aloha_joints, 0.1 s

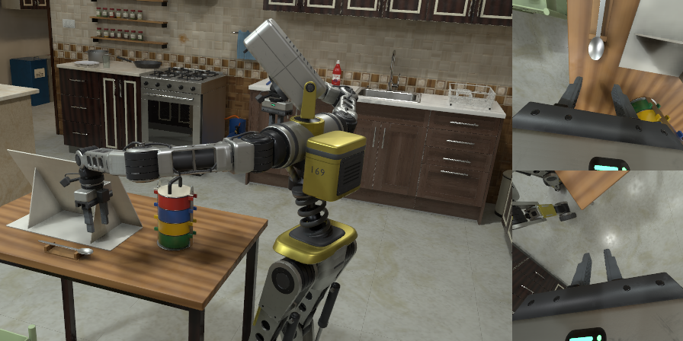R joints 105 64 -80 122 -71 106 -28, 339 -250 316, 0 0 -100, 100 -1 0, 24. L joints 87 65 -99 75 -85 82 26, 457 451 121, -8 -4 -100, 29 -96 1, 54. Torso joints 463. Base. Camera -752 1221 786, 59 -74 -32, -77 -64 6
[1.524, 1.142, -1.735, 1.310, -1.487, 1.437, 0.456, 0.49, 1.832, 1.123, -1.393, 2.131, -1.240, 1.855, -0.494, 0.22, 0.463, 0.000, 0.000, 0.000]

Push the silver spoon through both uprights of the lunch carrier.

[1.437, 1.008, -1.734, 1.033, -1.449, 1.385, 0.361, 0.49, 1.832, 1.123, -1.393, 2.130, -1.240, 1.855, -0.495, 0.22, 0.463, 0.000, 0.000, 0.000]
